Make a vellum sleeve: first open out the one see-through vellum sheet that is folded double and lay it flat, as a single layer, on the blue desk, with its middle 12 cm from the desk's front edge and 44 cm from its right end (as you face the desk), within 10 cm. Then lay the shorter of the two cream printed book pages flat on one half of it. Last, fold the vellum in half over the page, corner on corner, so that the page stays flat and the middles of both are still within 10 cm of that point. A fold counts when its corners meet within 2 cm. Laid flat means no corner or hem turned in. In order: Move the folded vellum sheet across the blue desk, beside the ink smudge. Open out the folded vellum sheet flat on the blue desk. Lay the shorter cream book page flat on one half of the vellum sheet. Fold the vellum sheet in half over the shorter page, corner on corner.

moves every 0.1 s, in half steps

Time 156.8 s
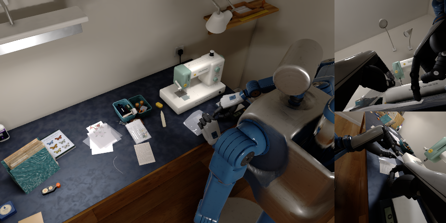C545 R598830572494600500400494501000t546610634i541656672m508557591r486553584l469554577e733728571 L560812558463509592523597499000t518447677i524429678m509436589r485439579l469440572e551817398

R500502497
R500502497500500500500
hold
hold
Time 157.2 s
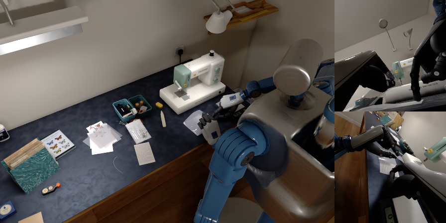C545 R598831572493600500400493501000t546610634i541657672m508557591r486553584l469554577e733728570 L560812558463509592523597499000t518447677i524429678m509436589r485439579l469440572e551817398

hold
R497500500501498499500
R493500504501494499500i501499500
R487500507501490499500
R486500508500490497500
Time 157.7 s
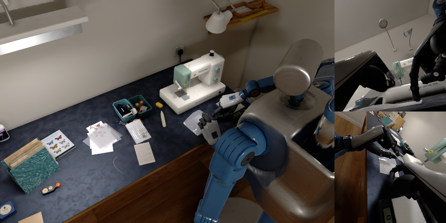C545 R597831572492600500400492498000t546610634i541656672m508557591r486553584l469554577e732728571 L560812558463509592523597499000t518447677i524429678m509436589r485439579l469440572e551817398

R486500508500490497500
R486500508500490497500
R486500508501490499500
R487500510501490499500i499499501
